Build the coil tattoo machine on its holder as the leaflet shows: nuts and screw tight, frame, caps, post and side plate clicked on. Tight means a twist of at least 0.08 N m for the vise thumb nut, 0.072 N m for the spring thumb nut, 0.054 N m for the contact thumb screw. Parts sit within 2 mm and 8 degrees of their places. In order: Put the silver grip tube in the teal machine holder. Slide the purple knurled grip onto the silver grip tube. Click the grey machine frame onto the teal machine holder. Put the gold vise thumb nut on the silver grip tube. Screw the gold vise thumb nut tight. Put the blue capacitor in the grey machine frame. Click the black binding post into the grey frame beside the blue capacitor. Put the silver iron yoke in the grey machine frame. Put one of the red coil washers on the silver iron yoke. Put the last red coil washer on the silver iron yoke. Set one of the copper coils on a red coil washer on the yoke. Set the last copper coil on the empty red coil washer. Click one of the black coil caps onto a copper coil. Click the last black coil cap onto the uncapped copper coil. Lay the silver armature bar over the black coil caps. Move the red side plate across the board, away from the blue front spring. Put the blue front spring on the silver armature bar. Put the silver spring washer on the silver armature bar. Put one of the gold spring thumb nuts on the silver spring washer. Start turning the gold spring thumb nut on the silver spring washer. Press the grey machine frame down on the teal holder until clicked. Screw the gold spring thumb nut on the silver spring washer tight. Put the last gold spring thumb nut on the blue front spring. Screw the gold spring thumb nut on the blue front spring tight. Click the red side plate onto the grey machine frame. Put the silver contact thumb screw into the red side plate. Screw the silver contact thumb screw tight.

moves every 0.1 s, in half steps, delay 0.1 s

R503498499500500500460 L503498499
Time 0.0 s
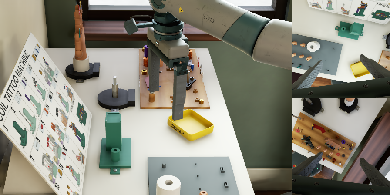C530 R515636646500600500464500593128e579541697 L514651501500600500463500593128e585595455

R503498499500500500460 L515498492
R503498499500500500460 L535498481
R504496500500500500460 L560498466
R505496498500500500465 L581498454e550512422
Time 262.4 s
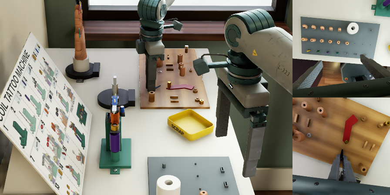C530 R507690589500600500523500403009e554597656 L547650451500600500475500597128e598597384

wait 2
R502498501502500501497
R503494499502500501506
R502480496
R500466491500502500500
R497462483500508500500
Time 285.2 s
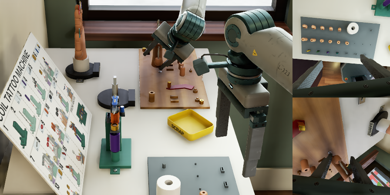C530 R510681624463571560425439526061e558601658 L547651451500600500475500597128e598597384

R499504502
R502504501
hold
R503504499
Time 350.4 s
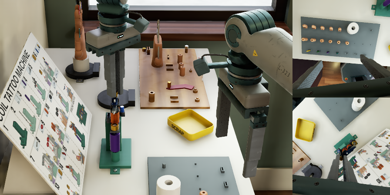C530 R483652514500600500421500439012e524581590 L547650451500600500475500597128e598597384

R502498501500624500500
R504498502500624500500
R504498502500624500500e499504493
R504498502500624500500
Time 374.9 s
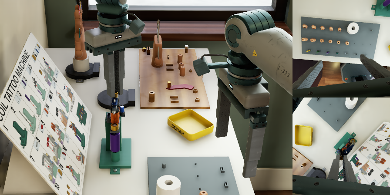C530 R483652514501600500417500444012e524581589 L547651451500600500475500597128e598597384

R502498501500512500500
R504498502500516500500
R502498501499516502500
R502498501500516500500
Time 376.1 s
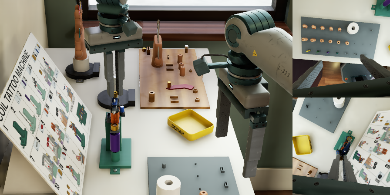C530 R483652514500600500407500463011e524582589 L547651451500600500475500597128e598597384

hold
R502498501500516500500
R502498501500534500500
R502498501500548500500
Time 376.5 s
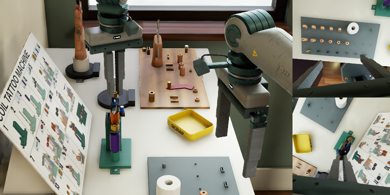C530 R483652514500600500407500463011e524582589 L547651451500600500475500597128e598597384

R502498501500550500500
R502498501500542500500e500496496
R502498501500530500500
R502498501500518500500
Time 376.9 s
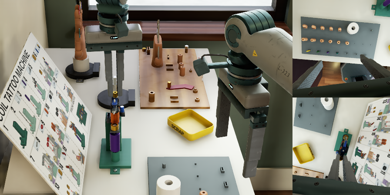C530 R483652514501600500401501490011e524582589 L547651451500600500475500597128e598598384

hold
hold
hold
R502498501499500502510
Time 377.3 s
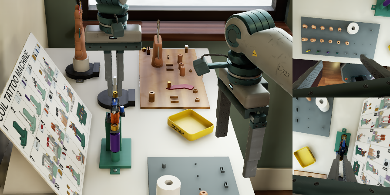C530 R483652514501600500400501497011e524581589 L547650451500600500475500597128e597598384

hold
hold
hold
R502496505
R501488521
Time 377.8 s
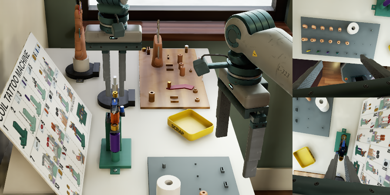C530 R483652514500600500400500497021e524581590 L547651451500600500475500597128e597598384

R501480540
R503480559
R504486571
R508498577501494498500
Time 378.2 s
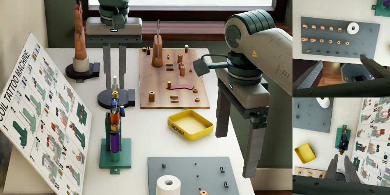C530 R483649521500600500400500497021e524580595 L547651451500600500475500597128e597598384

R510508582501486498500
R515520595500478500500e518508584
R516526611500474500500
R519530624500474500500
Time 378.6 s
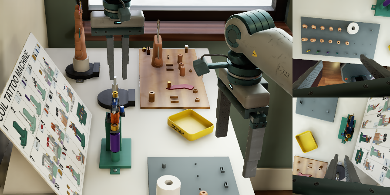C530 R485651536500600500401500488021e527581609 L547651451500600500475500597128e598598384

R522532627500472500500
R522532627500472500500
R520532627501472498500
R520532627501472498500e551508594
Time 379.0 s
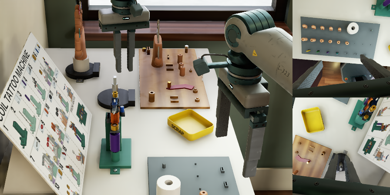C530 R488657559499600500404499471021e534584629 L547651451500600500475500597128e598598384

R520530627500472500500e551502588
R522530627500472500500
R522530627500474500506
R520530627500474500500
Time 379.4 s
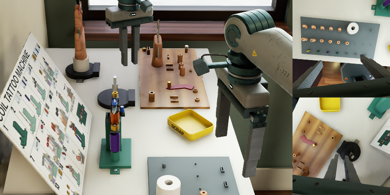C530 R491663582500600500411500455022e543585646 L547650451500600500475500597128e597598384

R520532627500472500500
R520530627500472500500
R520530627502472501500
R521530625502472501500
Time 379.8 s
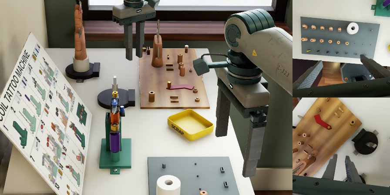C530 R494669605500600499420499441027e555586660 L547650451500600500475500597128e597598384

R521530625502472501500e557494549
R521530625500472500500
R520530627500474500500
R521530625500472500500
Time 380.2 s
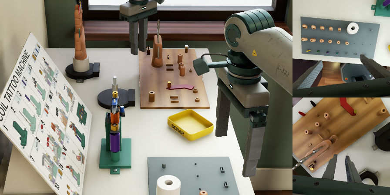C530 R498675627500600499431499427027e567585670 L547650451500600500475500597128e597598384

R521530625502472501500
R520528622502474501500
R519528615502476501500
R515522595500480500500
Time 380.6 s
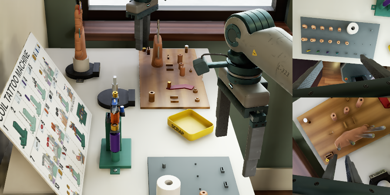C530 R501681650500600499444500417027e576585676 L547650451500600500475500597128e597598384

R512516570500484500500
R508506539
R506502516502496501500
hold
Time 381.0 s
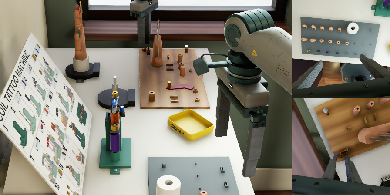C530 R503684661501600499452499413027e580585679 L547650451500600500475500597128e597598384

hold
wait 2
R501496498
R502496496
hold
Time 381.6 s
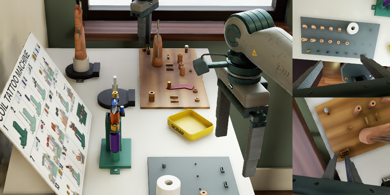C530 R503684661500600500452500412027e580585679 L547650451500600500475500597128e597598384

hold
R504496497
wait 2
R501504498e492496494
R501512498
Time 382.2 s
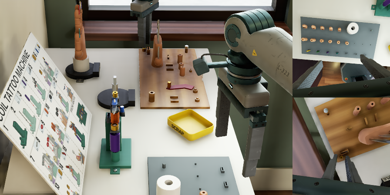C530 R503684661500600500452500412027e580585679 L547650451500600500475500597128e597598384

R501518498
R503520499
R501514498
R503510499
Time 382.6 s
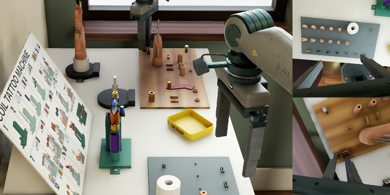C530 R503687661500600500452500412027e579585678 L547651451500600500475500597128e598597384

R503506499
hold
hold
hold
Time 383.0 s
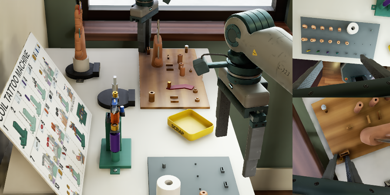C530 R502689661500600500452500412027e579586678 L547650451500600500475500597128e598597384

R503496499500500500473
hold
hold
hold
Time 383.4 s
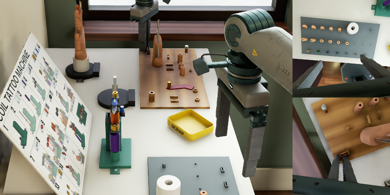C530 R503689661500600500452500412011e579586678 L547650451500600500475500597128e598597384

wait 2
R503480499
R502462496
R502450492
R501448485
R499450473
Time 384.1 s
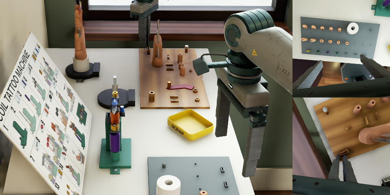C530 R503684661500600500452500412011e580585678 L547650451500600500475500597128e598597384

R496456467
R496466461500506500500
R494472455500512500500
R493474435500520500500
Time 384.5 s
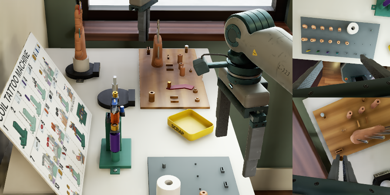C530 R502677656500600500451500413011e580583679 L547650451500600500475500597128e598597384

R489470411500526500500
R486468389500528500500e454502472
R485466380500528500500e445500466
R485464376500526500500e443498462
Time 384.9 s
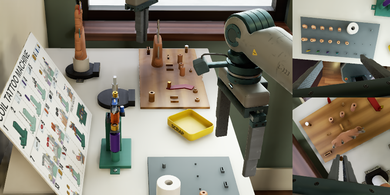C530 R500672642500600500439500421011e575583676 L547650451500600500475500597128e598597384

R485464376500526500500
R483464375500528500500
R485464376500528500500
R485464376500528500500
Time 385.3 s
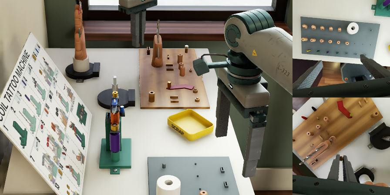C530 R496666620500600500427500432011e565583669 L547651451500600500475500597128e598597384

R485464376498528499500
R483466375498528499500
R483466375500528500500e430496423
R483464375499526502500e432492419
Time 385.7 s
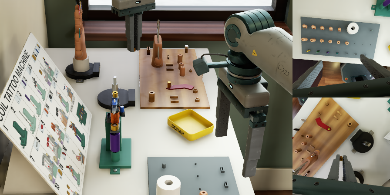C530 R493660598500600500416500446011e553584658 L547650451500600500475500597128e598597385

R485464376499526502500e433490413
R485464376499528502500
R485466376500528500500
R483466377500528500500
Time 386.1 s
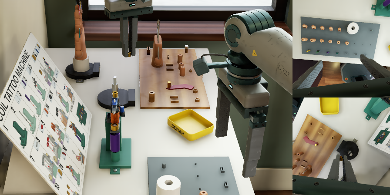C530 R490655576500600500408500461011e542582644 L547651451500600500475500597128e598597384

R483464375500526500500
R485464376499528502500
R485466376499528502500e455486388
R485466380499528502500e461482389
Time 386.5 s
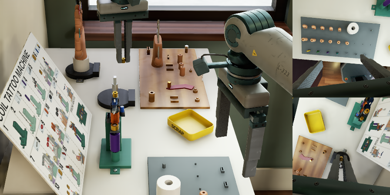C530 R487649553500600500403500477011e532581626 L547651451500600500475500597128e598597384

R485468382500528500500e465482382
R489480382500524500500e474490386
R492492381499516502500
R496508381
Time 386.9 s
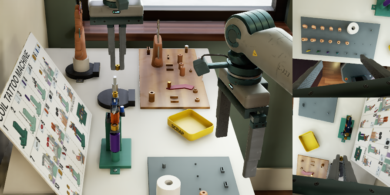C530 R484644532501600500400501494011e526578606 L547651451500600500475500597128e598597384

R502522388
R503524409
R504518435
R503508466
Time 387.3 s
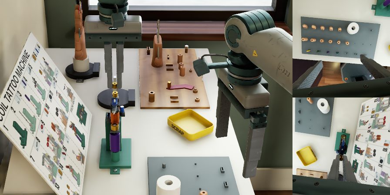C530 R483647512500600500400500498011e524580587 L547651451500600500475500597128e598597384

hold
R503498499
hold
hold
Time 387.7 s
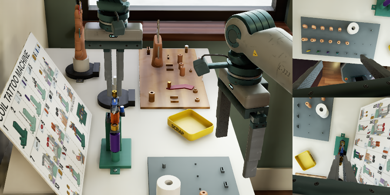C530 R483648507499600500400499498011e524581583 L547651451500600500475500597128e598597384

hold
hold
R503498504
R502498505
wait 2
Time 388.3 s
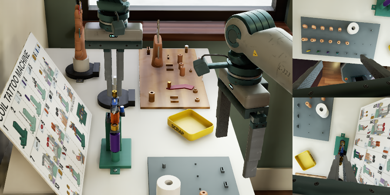C530 R483648508499600500400499498011e524581583 L547651451500600500475500597128e598597384

hold
R502500501
R502502501
R502506501
R502508501
R504510502501502498500
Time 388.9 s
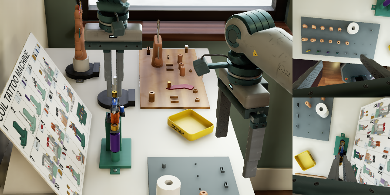C530 R483649508499600500400499498011e524581583 L547651451500600500475500597128e598597384

R504508502
R504508502500500500500
R501506503
R501506503
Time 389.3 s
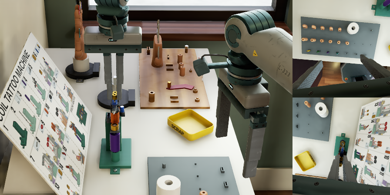C530 R483650507500600500400500498011e524582583 L547651451500600500475500597128e598597384

R501506503
R502506501
R502506501
R504506502
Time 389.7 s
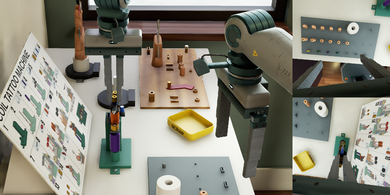C530 R483652508500600500400500498011e524583583 L547651451500600500475500597128e598597384

hold
R502498501
hold
hold
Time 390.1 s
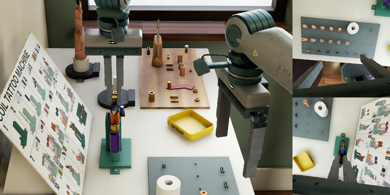C530 R483652508500600500400500498011e524583583 L547651451500600500475500597128e598597384

hold
hold
hold
R504498502500500500508
hold
